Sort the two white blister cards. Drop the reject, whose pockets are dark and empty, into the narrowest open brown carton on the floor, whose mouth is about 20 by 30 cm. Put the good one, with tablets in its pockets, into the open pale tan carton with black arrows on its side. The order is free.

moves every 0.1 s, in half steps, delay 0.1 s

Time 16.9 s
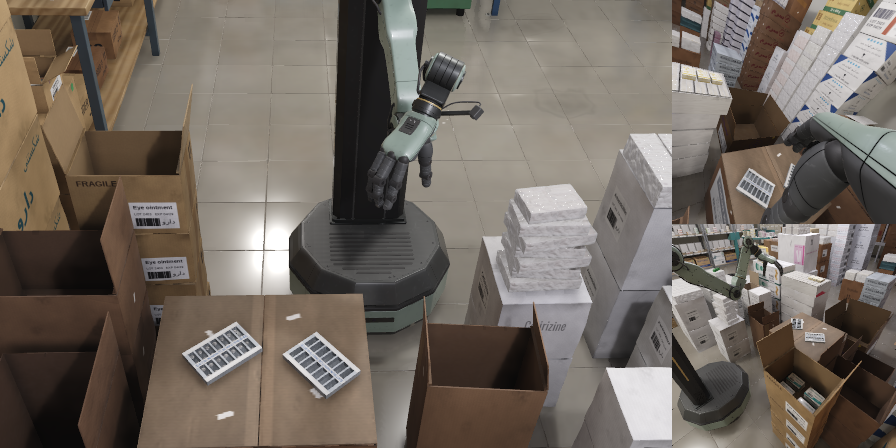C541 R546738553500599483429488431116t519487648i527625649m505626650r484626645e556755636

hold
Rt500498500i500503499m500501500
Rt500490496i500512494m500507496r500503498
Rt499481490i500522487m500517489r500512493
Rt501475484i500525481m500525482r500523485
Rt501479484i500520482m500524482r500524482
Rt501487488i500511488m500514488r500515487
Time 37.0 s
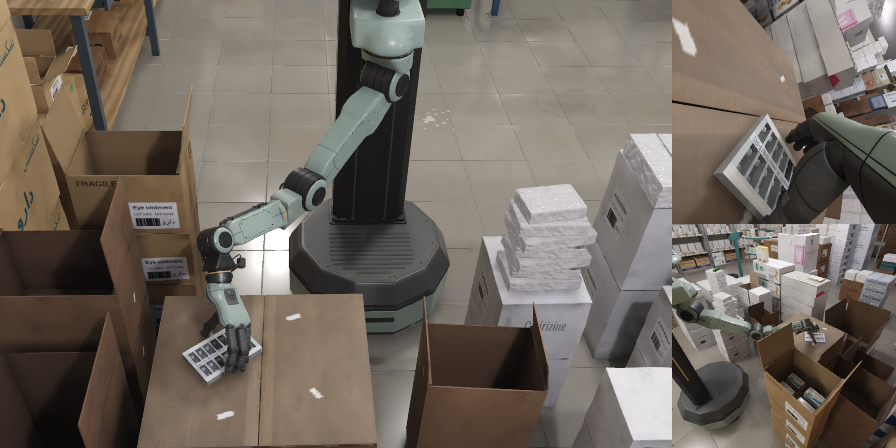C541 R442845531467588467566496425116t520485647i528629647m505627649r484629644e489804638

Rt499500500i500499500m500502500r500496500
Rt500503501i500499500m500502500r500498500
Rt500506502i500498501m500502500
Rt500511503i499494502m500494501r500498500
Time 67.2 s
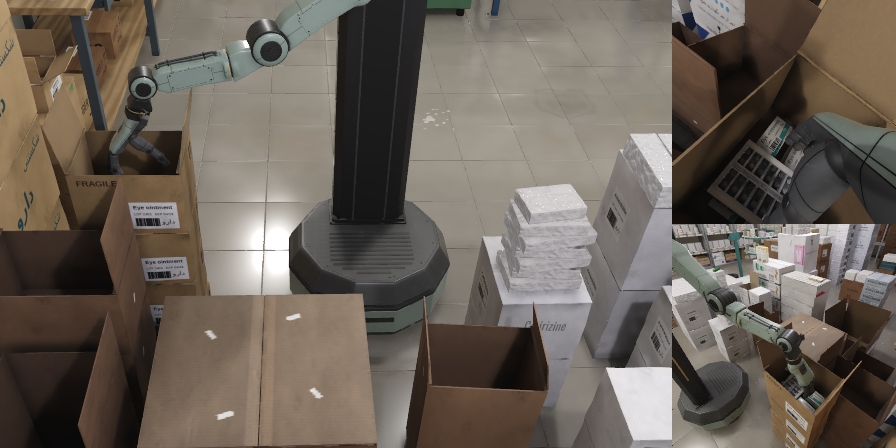C541 R375802653536593496407535489116t520484646i527628647m505629648r484629644e464722687

R514416495
R514406495
R516404497
R516404497
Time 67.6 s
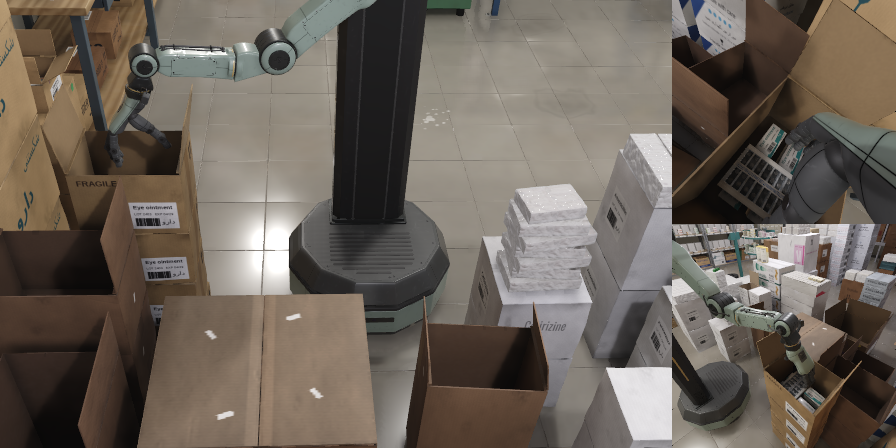C541 R378785653535593496407535490116t520484646i527628647m505629648r484629644e468728687

R514404495
R513410494
R512418495
R509438498
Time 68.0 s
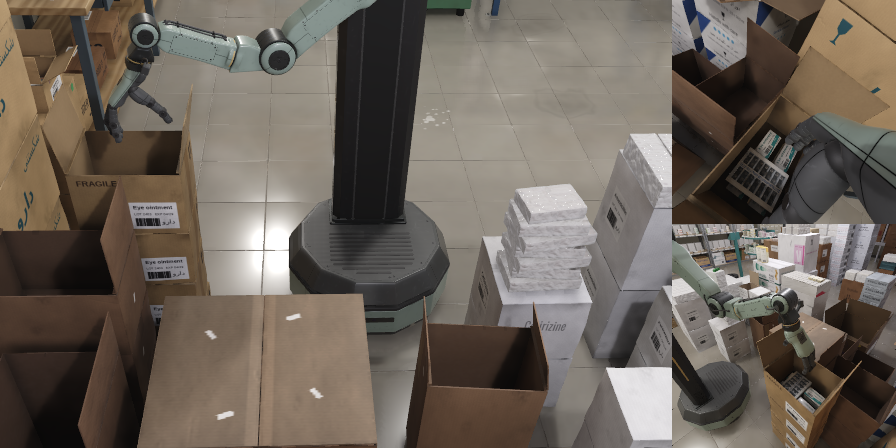C541 R382764652535593496407535490116t520484646i527628647m505629648r484629644e468727686

R506460497
R504478499
hold
hold
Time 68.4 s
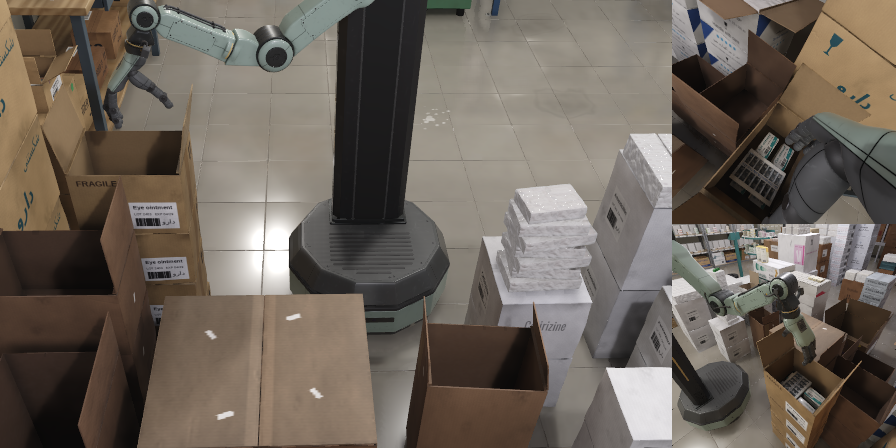C541 R383754651536593496407535489116t520484646i527628647m505629648r484629644e466724685

hold
hold
hold
hold
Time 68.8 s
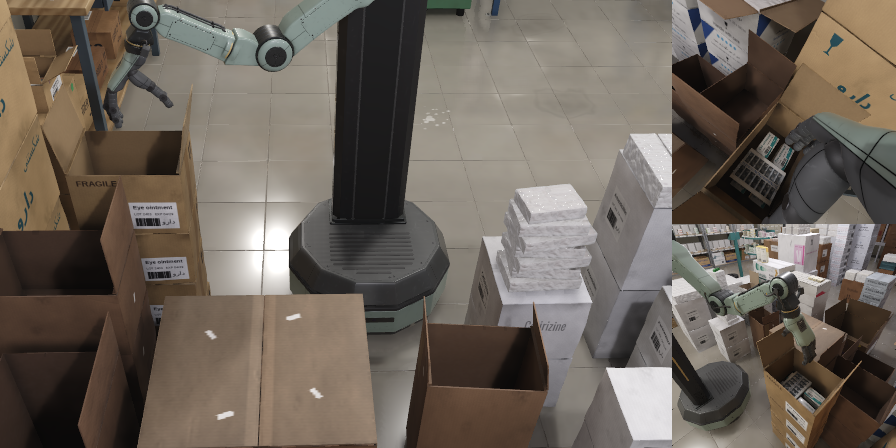C541 R383754651536593496407536489116t520484646i527628647m505629648r484629644e466724685

hold
hold
hold
hold
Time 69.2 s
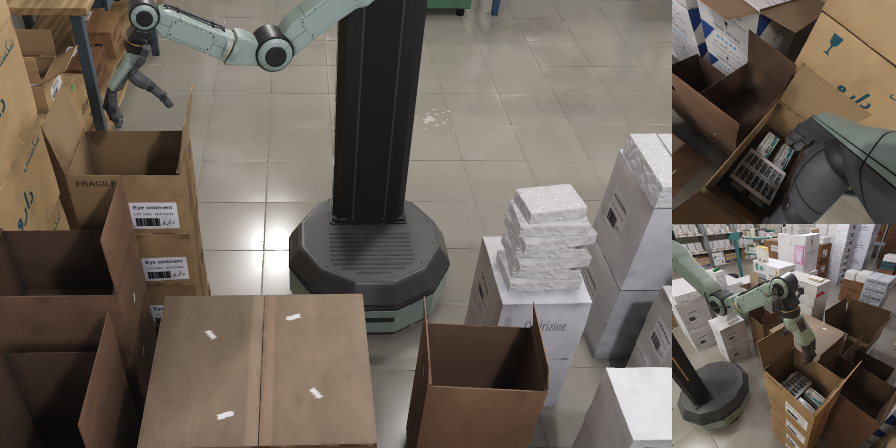C541 R383754651536593496407536489116t520484646i527628647m505629648r484629644e466724685

done
